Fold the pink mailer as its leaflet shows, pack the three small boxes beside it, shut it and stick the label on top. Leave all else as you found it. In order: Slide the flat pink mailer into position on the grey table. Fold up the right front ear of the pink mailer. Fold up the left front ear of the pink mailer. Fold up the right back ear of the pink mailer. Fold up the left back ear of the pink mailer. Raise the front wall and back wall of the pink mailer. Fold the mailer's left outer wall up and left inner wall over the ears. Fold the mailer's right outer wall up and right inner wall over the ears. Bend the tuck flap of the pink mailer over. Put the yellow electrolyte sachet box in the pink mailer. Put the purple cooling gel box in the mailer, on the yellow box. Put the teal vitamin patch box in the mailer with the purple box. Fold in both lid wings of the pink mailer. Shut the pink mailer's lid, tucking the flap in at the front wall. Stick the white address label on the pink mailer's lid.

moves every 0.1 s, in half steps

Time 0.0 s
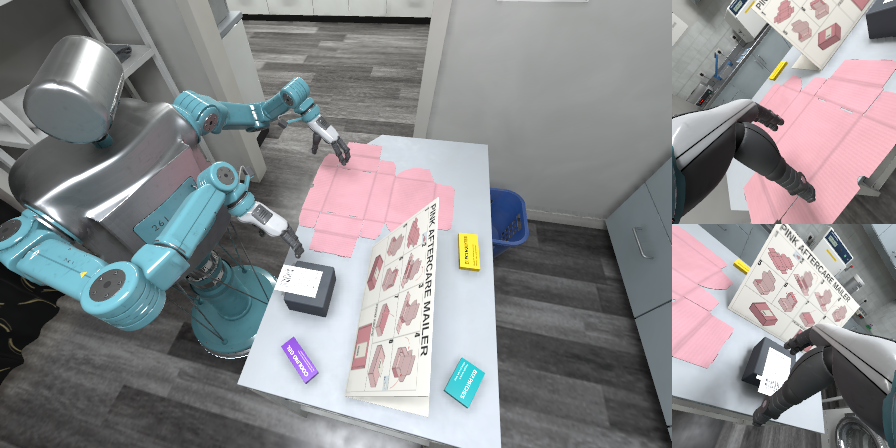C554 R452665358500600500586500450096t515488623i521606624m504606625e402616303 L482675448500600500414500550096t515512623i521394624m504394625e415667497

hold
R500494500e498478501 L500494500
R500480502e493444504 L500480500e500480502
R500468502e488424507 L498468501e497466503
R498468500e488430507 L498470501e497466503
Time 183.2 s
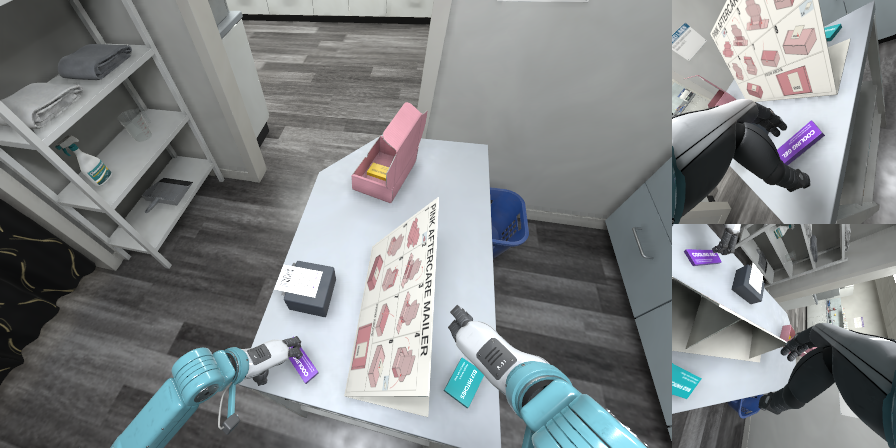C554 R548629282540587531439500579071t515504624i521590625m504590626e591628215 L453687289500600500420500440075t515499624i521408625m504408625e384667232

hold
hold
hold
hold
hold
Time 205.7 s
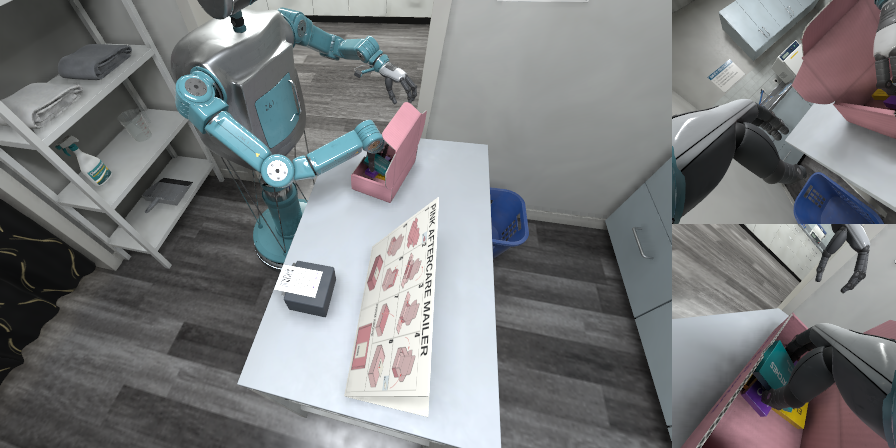C554 R523695459500600500549500587052t515511624i521577625m504578625e448656413 L552672516532591472432542560057t515489625i521417626m504417626e487659605

hold
R502496496
R507490493
R514492491
R514498491t499513499i500494500m500496500
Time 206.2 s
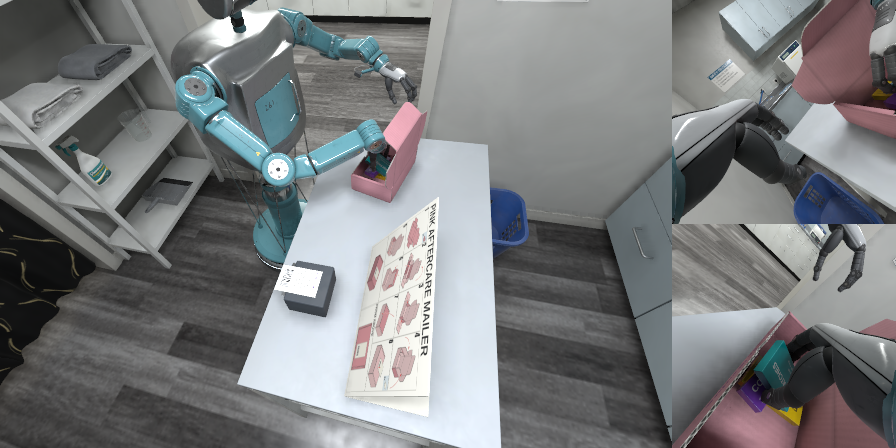C554 R525694458500600500549500587051t516511624i521576625m504578625e449655413 L552672516532591472432542560057t515489625i521417626m504417626e487659605

R511504491
R508506495
R505504497
hold
hold
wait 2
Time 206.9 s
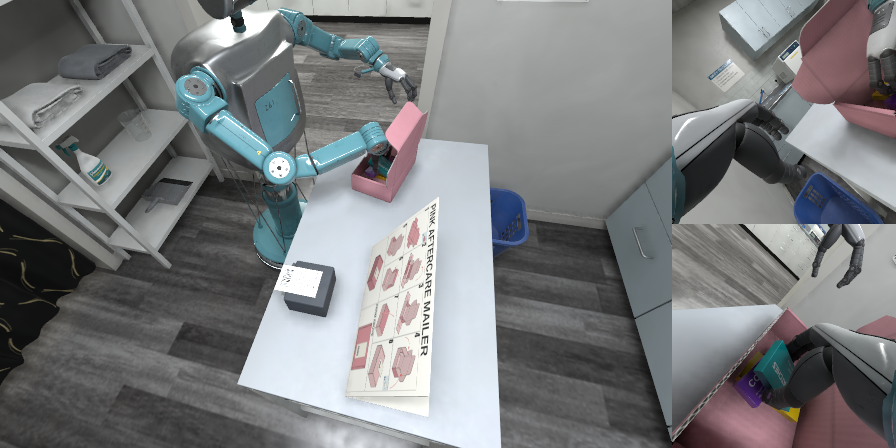C554 R526695457500600500549500587051t515511624i521576626m504579625e449654414 L552672516532591472432542560057t515489625i521417626m504417626e487659605

R500502500
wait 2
Rt500506500i500497500m500497500 Lt500495500i500504500m501505500
Rt501500500i500499500m500499500
Rt500499500i500501500m500501500 Li500504500
Rt500499500i500502500m500502500 Lt500495499m500502499
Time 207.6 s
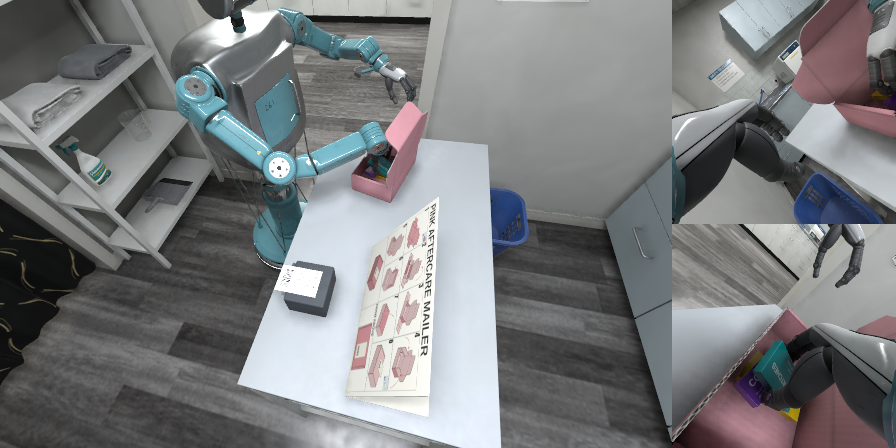C554 R526695457500600500550500587054t515509624i521577626m504580625e449654414 L552672516532591472432542560048t516485625i521421626m504421626e487659605

Rt500499500i500503500m500503500 Lt500491499i500504499m500503499
Rt500498500i500504500m500503500 Lt499500500i500501499m500501499
Rt500492500i500514500m500509500
Rt500489500i500518499m500511500 Li500499500m500499500
Ri500517499m500511500 Lt500502500
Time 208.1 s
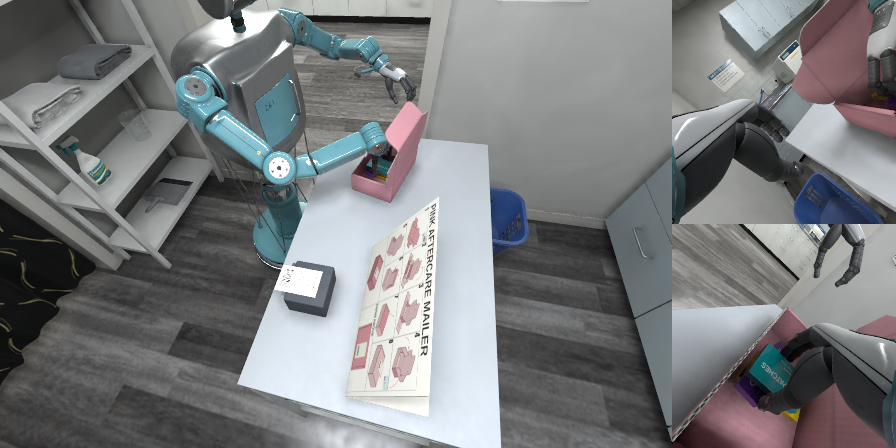C554 R526695457500600500550500587075t515501625i521592625m504589625e449654414 L552672516532591472432542560046t515484624i521423625m504423625e487659605

Rt500497500i500507499m500508500
Rt500501500i500498500
R500500500i500498501m500501500
R500478500t500509501i500492501m500495500
R500442500t501519501i500487501m500491500
